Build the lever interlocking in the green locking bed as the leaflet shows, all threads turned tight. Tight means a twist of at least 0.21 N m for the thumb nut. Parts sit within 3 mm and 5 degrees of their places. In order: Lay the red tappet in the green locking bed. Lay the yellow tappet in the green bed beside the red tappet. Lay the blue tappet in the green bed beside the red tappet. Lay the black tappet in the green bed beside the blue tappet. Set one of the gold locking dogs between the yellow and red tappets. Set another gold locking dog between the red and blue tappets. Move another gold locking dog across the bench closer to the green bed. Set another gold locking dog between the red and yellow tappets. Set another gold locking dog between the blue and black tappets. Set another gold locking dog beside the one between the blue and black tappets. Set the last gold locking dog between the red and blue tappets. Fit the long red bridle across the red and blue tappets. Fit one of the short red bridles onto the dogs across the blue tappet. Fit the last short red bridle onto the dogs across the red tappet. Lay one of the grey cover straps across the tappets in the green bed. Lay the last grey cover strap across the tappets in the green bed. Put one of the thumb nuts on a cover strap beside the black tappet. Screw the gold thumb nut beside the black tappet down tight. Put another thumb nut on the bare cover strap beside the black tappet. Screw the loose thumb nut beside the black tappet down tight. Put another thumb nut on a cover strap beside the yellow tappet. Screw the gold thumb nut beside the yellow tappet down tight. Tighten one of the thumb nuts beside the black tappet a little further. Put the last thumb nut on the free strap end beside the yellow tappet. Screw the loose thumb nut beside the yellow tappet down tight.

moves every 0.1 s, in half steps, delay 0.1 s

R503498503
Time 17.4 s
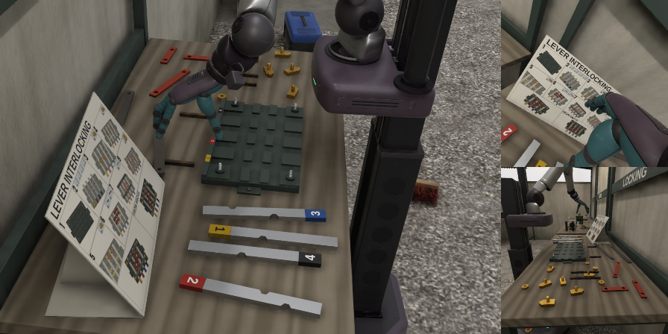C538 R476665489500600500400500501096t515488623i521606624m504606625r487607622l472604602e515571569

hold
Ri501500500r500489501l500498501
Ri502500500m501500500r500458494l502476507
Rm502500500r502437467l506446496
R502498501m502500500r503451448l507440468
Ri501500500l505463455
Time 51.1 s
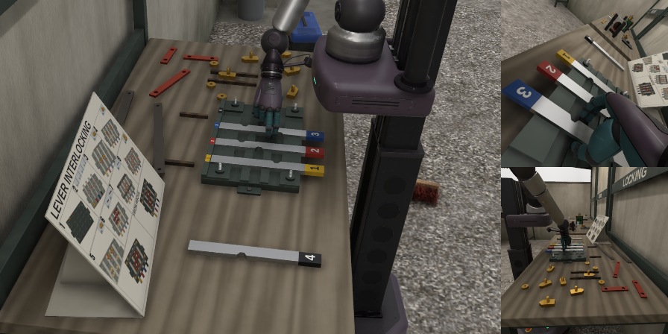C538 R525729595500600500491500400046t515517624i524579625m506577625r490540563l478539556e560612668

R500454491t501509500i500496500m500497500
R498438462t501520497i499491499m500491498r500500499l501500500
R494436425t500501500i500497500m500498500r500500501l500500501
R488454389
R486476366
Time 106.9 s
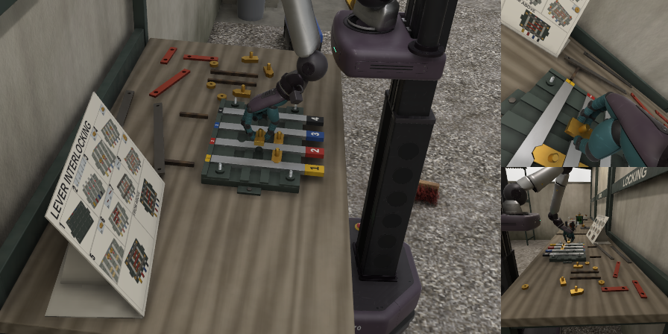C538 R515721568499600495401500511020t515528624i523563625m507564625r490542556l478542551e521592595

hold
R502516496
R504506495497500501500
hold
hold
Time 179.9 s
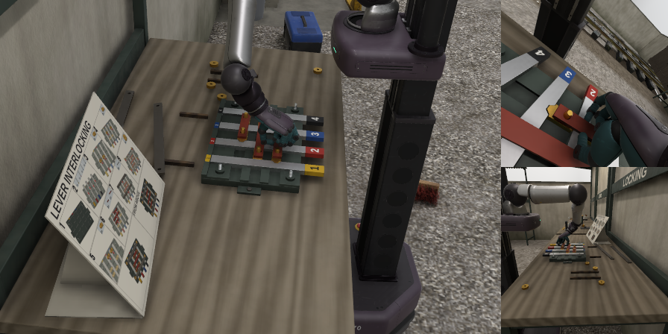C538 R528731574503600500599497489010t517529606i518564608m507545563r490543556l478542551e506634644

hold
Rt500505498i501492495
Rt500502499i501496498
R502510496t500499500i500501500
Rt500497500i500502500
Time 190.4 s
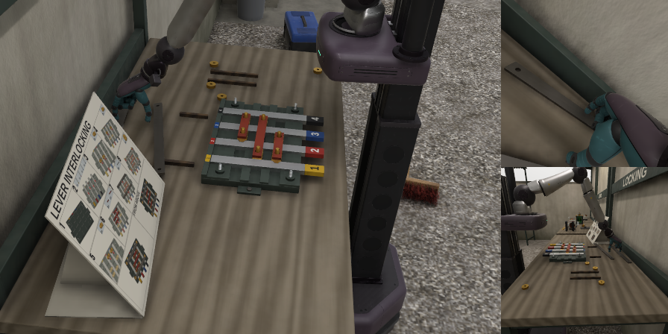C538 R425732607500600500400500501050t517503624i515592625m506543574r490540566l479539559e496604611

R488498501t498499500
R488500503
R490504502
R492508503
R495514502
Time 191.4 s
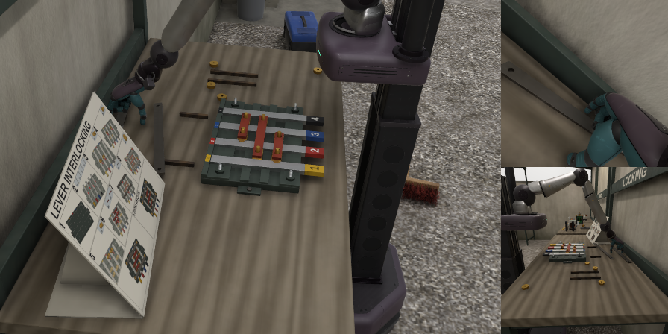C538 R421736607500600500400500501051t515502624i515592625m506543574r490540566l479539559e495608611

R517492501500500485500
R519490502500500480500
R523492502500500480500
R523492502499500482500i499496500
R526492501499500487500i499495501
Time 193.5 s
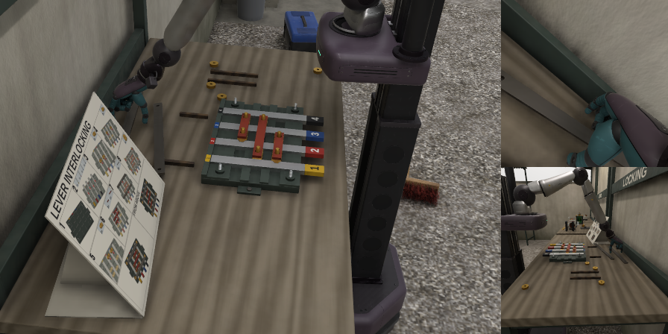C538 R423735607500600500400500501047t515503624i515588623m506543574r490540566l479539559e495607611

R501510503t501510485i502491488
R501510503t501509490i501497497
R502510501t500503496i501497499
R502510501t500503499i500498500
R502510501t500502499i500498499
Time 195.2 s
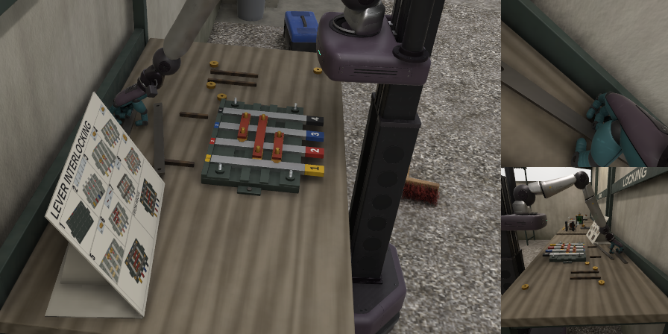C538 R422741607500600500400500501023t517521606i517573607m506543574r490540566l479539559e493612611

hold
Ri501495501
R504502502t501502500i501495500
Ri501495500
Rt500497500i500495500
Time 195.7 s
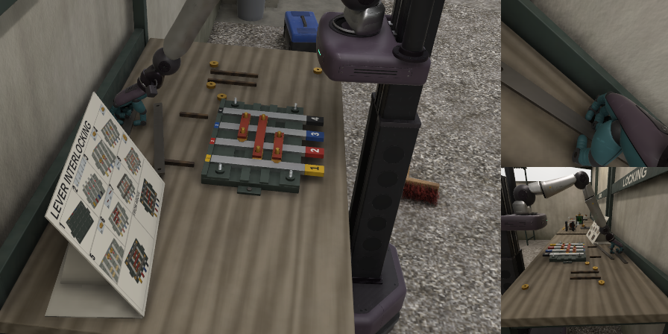C538 R422741607500600500400500501014t517526606i518566607m506543574r490540566l479539559e493612611

Rt500500499i500498499
Rt500508497i501492496m500500497r500501498l500500498
Rt502516494i503486493r500500497l501500497
Rt502516494i503485493m500500497r500500497
R502496501t502517493i503483492m500500497r500500497l501501497
R502490501m500500497r500500497
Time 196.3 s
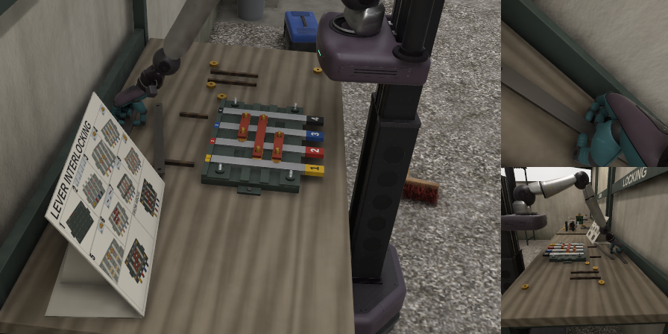C538 R422741607500600500400500501011t518528606i518565607m506544571r490540563l479539557e493612611

R502476501i503482491m500500497r500500497l500500498
R504458502t502517492m500500497r500500497l500500498
R506430501
R514408498m500500497r500501497l500501498
R531394494500502500500
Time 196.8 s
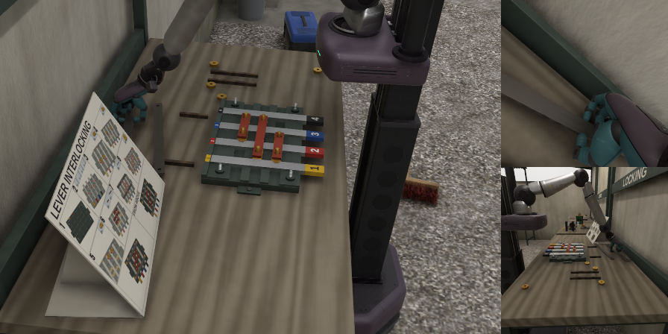C538 R423736607500600500400500501011t517528607i522564608m506544567r490540559l479540553e495608611

R550396487i500483489m500500497l500501498
R571412484500502500500i500482489m500501498r500501499l500501499
R587434478500504500500
R600456477
R606474473500504500500r499502499
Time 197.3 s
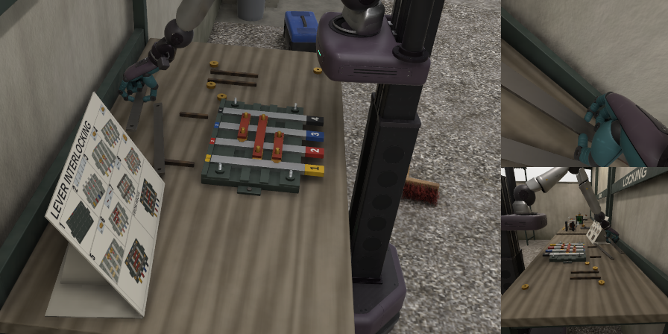C538 R435717603500600500400500503011t519528608i517564609m506545563r490542556l478542551e507587605

R611486473500504500500
R611494473
R613496474500504500500
R613496474
R613496472500504500500
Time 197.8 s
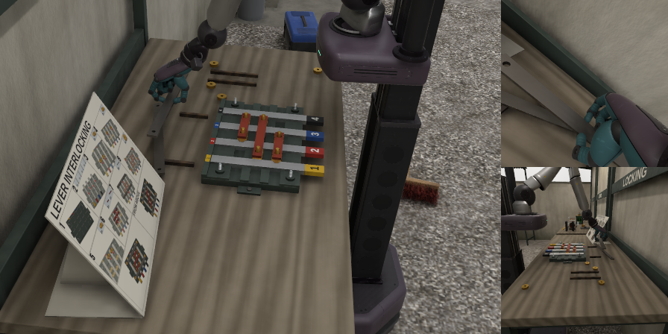C538 R458715597499600500400499506011t519528608i517564609m506545563r490543556l478542551e515580597

R612496471
R612496471499504497500
R611496473
R610502475500504496500
R605510477499504493500
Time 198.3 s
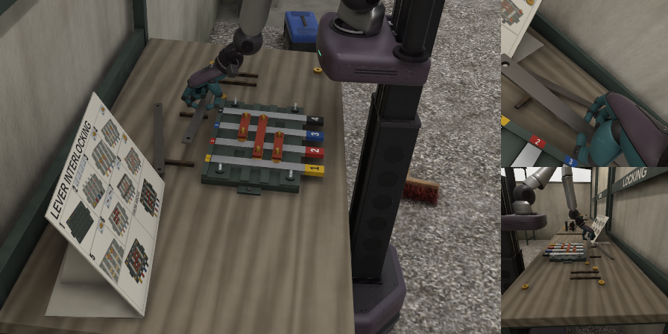C538 R480715591500600500400500508011t519528608i518564609m506545563r490543556l478542551e522576589

R583524480498504484500
R554540487498502475500
R525540494497500472500
R509526500
R504508502
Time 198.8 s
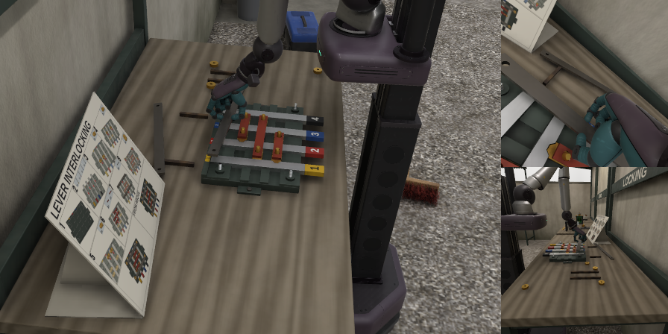C538 R494721588511599499401511510011t519528608i518564609m506545563r490543556l478542551e521579586

hold
hold
hold
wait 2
R501496503t500518490
hold
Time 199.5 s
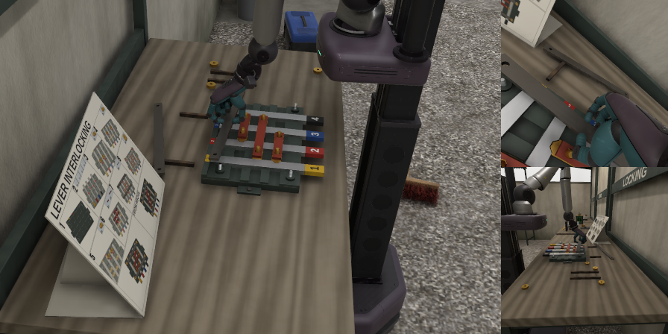C538 R494723588515599498402516510011t519528608i518564609m506545563r490543556l478542551e520580587

R501498503
hold
hold
hold
R501500503502496496500
R500504504503490493500
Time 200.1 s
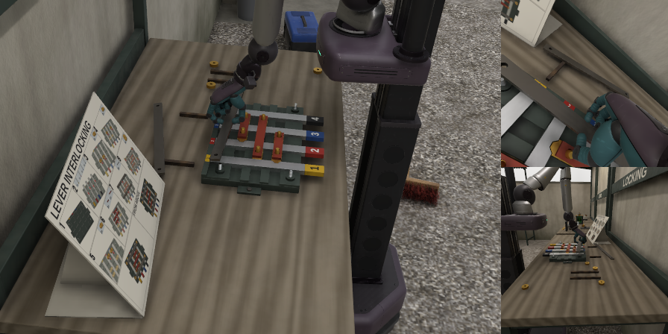C538 R494723588515599498402516510011t518528608i518564609m506545563r490543556l478542551e519580587

R500510504503490493500
R501512503502492495500
hold
R502502501501498498500
hold
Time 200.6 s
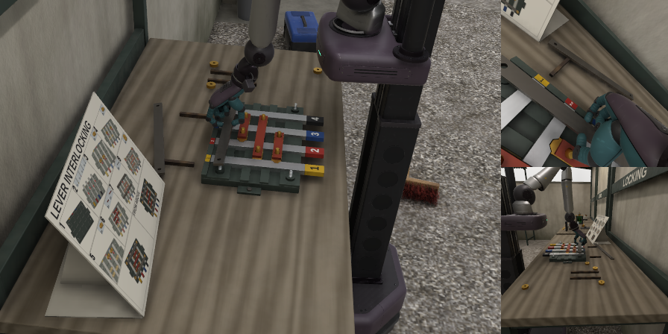C538 R494726588520598501402519505011t518528608i518564609m506545563r490543556l478542551e518582587

hold
R501496503
hold
R501498503498500499500
R501502503497498497500
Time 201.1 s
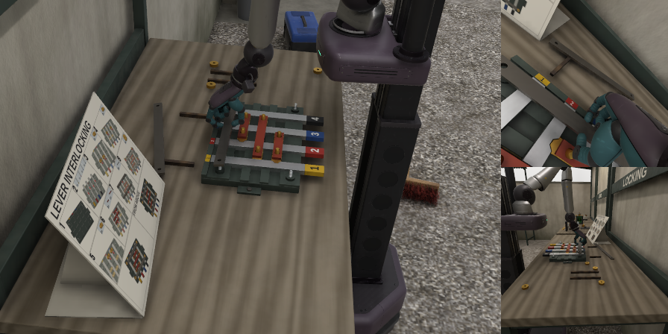C538 R494726588520598501402520504011t518528608i518564609m506545563r490543556l478542551e518582587

R501504503
R501506503
R501508503
R501510503
R502508501t499517490
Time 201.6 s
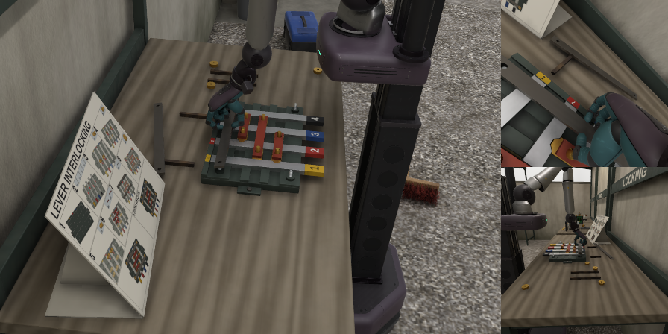C538 R494728588522598501402522503011t518528608i518564609m506545563r490543556l478542551e515584588

R502504501
hold
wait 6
R504494500500502500500
R506494501
hold
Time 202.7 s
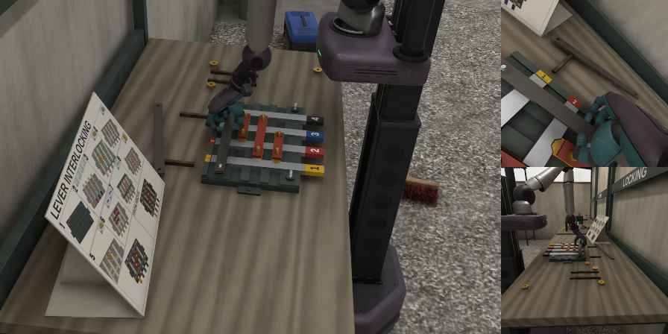C538 R494729588522598501402522504011t518528608i518564609m506545563r490543556l478542551e514585588

R504496502
R502498501
hold
R502498501
R500498500
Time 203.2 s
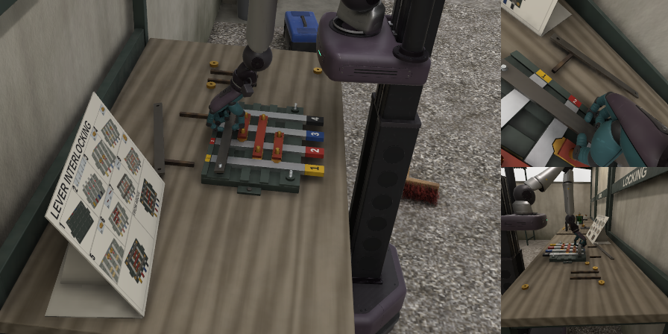C538 R495729588522598500402522505011t518528608i518564609m506545563r490543556l478542551e515585587

R501498498
R503498499
R503500499
hold
R502498501
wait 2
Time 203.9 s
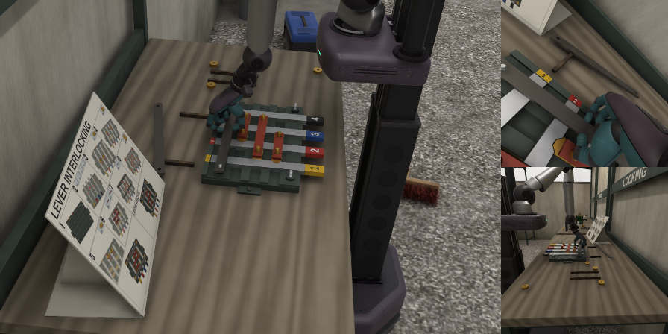C538 R494730588522598500403522505011t518528608i518564609m506545563r490543556l478542551e514585587

R501496503
R501496503500498500500
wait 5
R503496503
hold
R501496503
hold
hold
R501496503499510502500t498515492i503484490
R501496503499524502500t498513493i503486491
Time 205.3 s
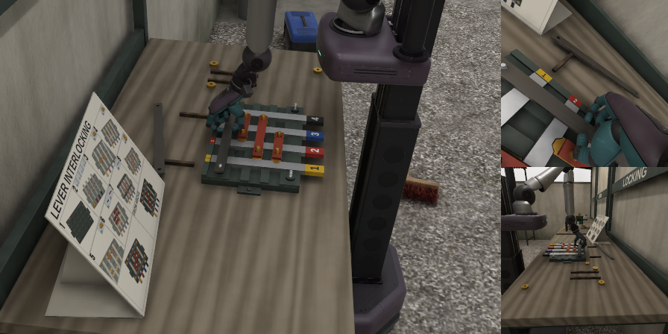C538 R494730588522598501403522504011t518528608i518564609m506545563r490543556l478542551e514586588

R501496503499536502500t498511493i503487491
R503496503500542500500t499510494i503488492
R503496503500544500500i502488493
R503498503499544502500t501509495i502489493
R502502505499538506500t502508495i501489494
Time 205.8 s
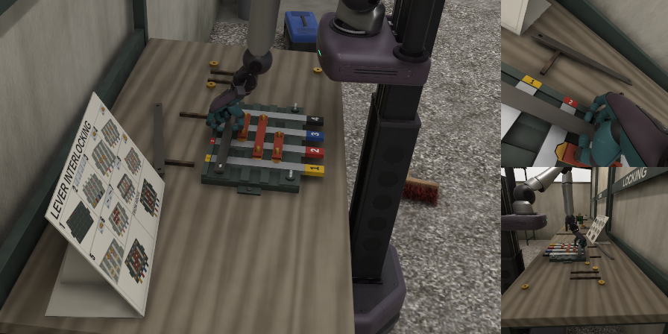C538 R494730588521598495407522529011t513528607i518565609m506545563r490543556l478542551e519586579

R502506505500532511500
R502506505i501490494e502516481
Rt505509495e500512489
R505504504
R505502504501502503500t506509495
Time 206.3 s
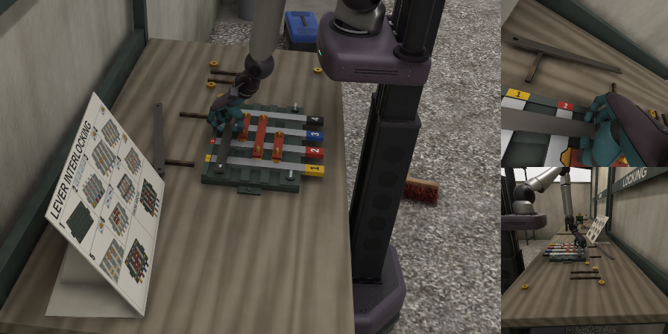C538 R494731588516598491412518544012t511527608i519564608m506545563r490543556l478542551e521588575

hold
hold
hold
Rt507510494i501491496
hold
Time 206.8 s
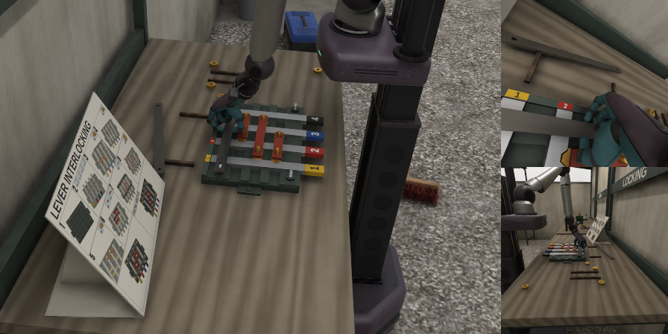C538 R494731588515598492412517545013t512527608i519564607m506545563r490543556l478542551e521588574

R505504504t504505497i500496498
Rt499500500i499500500
Rt499498500i500502500
Rt498495500i500504500
Rt498492499i499509500m500499503r500499502l500499501
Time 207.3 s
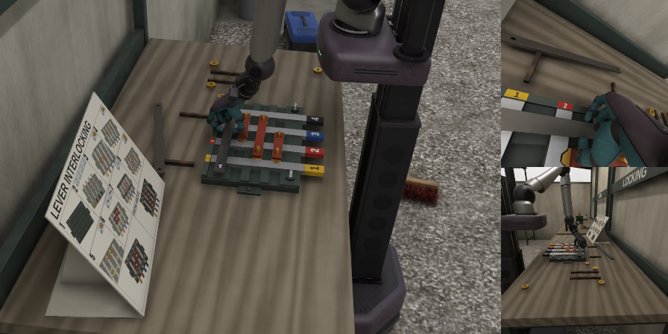C538 R494731588515599492412517545016t513525609i519566607m506545563r490543556l478542551e521588574

Rt500492499i498507500m500500506r501496503l500499503
Rt502495498m500499507r500499505
Rt503498498i499501500m500500506r500499503l501499505
R504490500502500505500m500500505r500501505
R503472499506500511500t501502499l500500503
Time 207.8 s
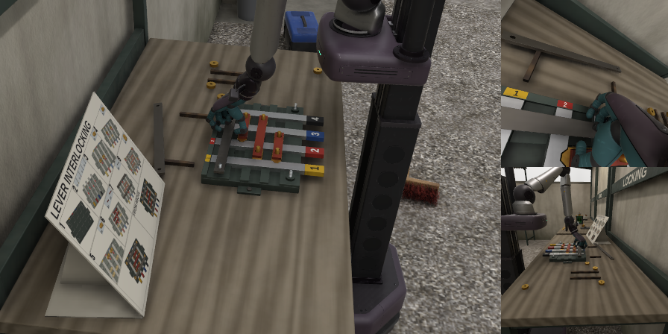C538 R494731589515599492412517545026t516517606i517573607m506544571r490541561l478540556e520589574

R505456498511500520500t501503500m500500502r500501503l500500502
R505448498513500524500r500500502
R507454499512500523500t500501500
Rr500499501l501500501
Rr500499501
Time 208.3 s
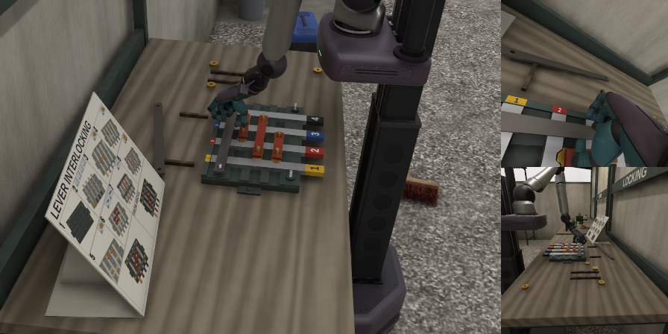C538 R495723588502600499411502546023t517520606i517573607m506544574r490541565l478540558e530585568

R501496503l500499501
hold
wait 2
Rt500498504i499504506m500500504
Rt502490514i500514515m499505523
Rt501479517i503524516m499528544
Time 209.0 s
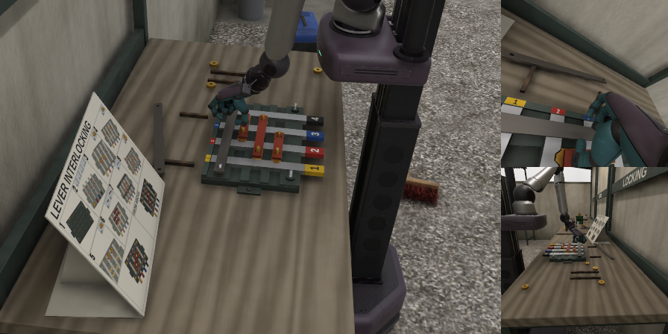C538 R495722588500600500411500546026t517519609i516576612m506543577r490540566l478539560e532584567

Rt500473511i506524509m500552543
Rt500479503i506516501m501554524
Rt498489499i504507499m501532505
Rm501515500
Ri501501500
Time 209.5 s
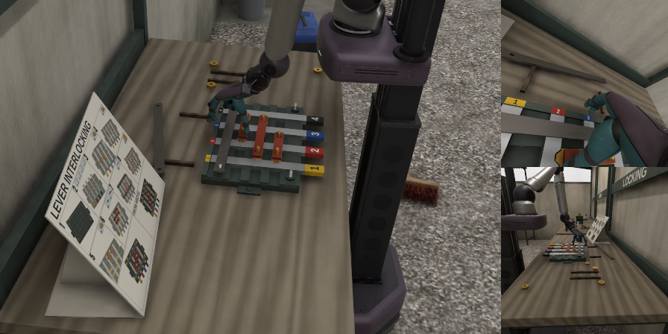C538 R495723588500600500411500546096t517489623i523605624m506600625r490540566l478539560e532584567

Rt499499500
Rm500501500
hold
R499494502t500514502i500492502m500492500
R495478502500498500500t500512501i500488501m500488500
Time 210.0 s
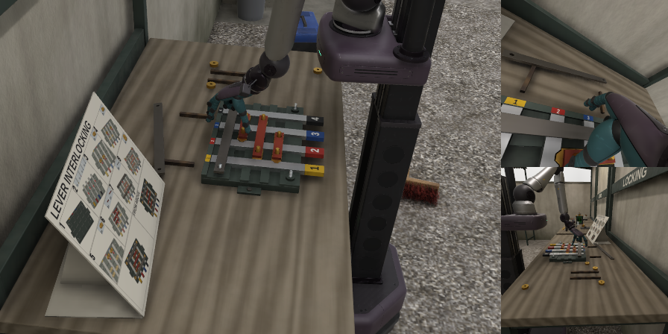C538 R495723588500600500411500546096t515488623i524606624m506606625r490540566l478539560e532584567

R479466504500492500500t500513501i500487501m500488500
R441470504500478500500t500510500i500490500m500488500
R403482507500464500500t500512500i500490500m500488500
R374494507500454500500t500511500i500490500m500488500
R361498507500450500500t500510500i500490500m500488500
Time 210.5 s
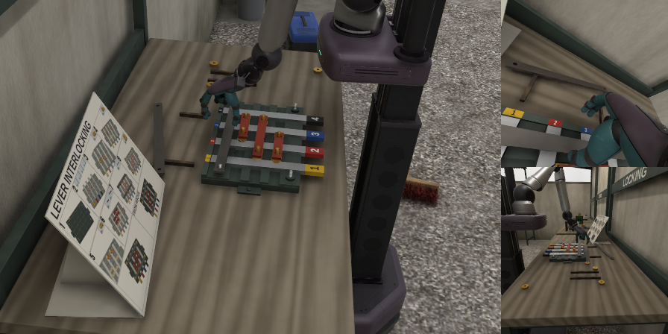C538 R487718588500600500407500537064t515508625i523587626m506587625r490540566l478539560e530581573

R356498508500448500500t500509500i500489500m500490500
R358498508499448502500t500503500i500495500m500495500
R362504510499450502500t500502500i500495500m500497500
R378514509499456502500t500501499i500497499
R413530507499468502500t500501500
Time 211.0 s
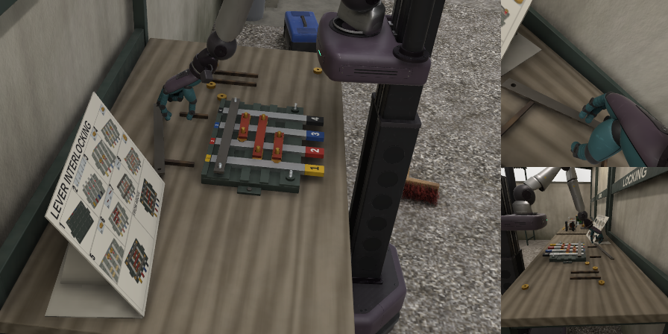C538 R455719589501600500400501498040t515518625i523574626m506573625r490540566l478539560e510585597

R452538505499482502500t500502500
R482530501i500501500
hold
hold
hold
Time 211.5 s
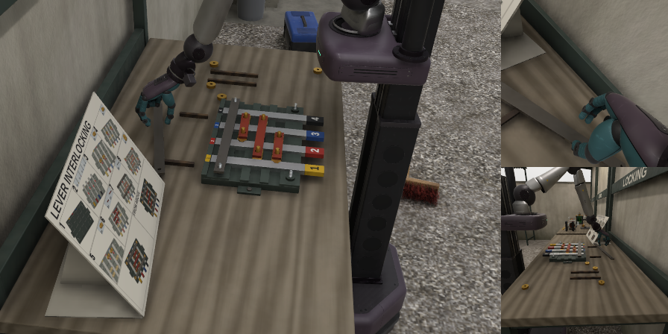C538 R446724590500600500401500487037t515521625i523573625m506573625r490540566l478539560e505590602

R502514501497500492500
R499530502497500483500
R499546502497500481500
R499552502497500483500
R502548501
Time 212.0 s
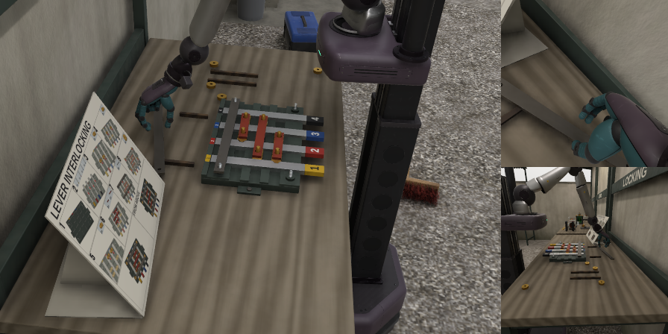C538 R446730590508600499401508487037t515521625i523573625m506573625r490540566l478539560e501595605

R501536503
R502520501
hold
R502502501
hold
